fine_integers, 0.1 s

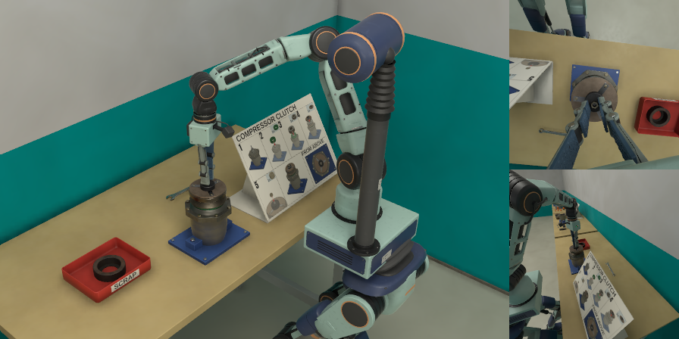R 386 261 233, -1 0 -100, -37 93 1, 20. Base. Camera -790 1428 1259, 55 -65 -52, -76 -65 1
38554,26056,23292,5916,-30748,-86,2044,0,0,0

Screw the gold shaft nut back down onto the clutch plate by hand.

38554,26056,23292,5781,-30774,-87,744,4,9,1
